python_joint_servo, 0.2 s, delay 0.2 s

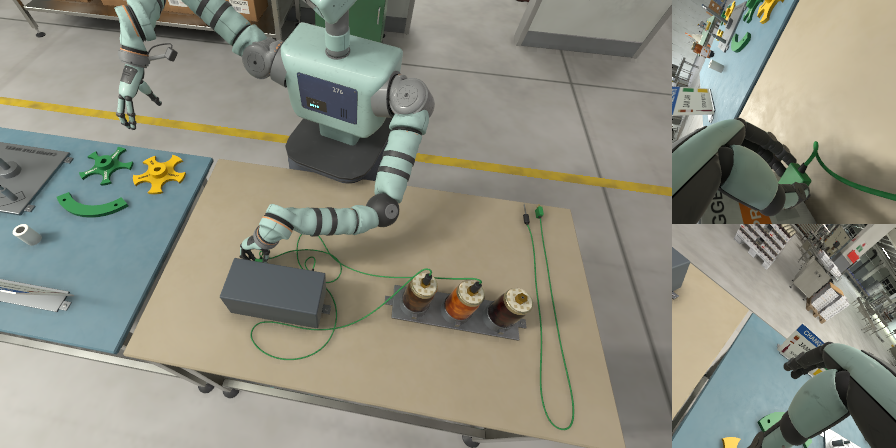R joints 24 126 -1 116 128 -67 52, 419 -361 317, 0 0 -100, 100 0 0, 81, tips 13 -10 103, 18 89 104, 3 90 105. L joints 60 19 -35 80 82 -94 -4, 553 6 46, 18 16 -97, -21 97 12, 20, tips 15 -23 104, 19 -56 106, 4 -55 105. Torso joints 262. Base. Camera 866 378 916, -50 -22 -84, -43 90 1
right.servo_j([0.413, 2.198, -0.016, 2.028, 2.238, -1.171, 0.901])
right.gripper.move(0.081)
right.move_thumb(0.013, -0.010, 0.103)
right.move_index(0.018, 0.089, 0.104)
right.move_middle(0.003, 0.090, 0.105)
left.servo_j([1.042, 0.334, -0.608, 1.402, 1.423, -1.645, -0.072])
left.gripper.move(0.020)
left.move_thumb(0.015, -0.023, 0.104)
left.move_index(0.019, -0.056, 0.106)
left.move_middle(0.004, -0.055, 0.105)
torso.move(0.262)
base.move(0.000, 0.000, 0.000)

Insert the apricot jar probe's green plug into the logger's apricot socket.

right.servo_j([0.429, 2.197, -0.027, 2.033, 2.239, -1.174, 0.904])
left.servo_j([0.964, 0.356, -0.609, 1.541, 1.350, -1.599, -0.028])
left.gripper.move(0.025)
left.move_thumb(0.015, -0.020, 0.104)
left.move_index(0.019, -0.059, 0.106)
left.move_middle(0.004, -0.058, 0.105)
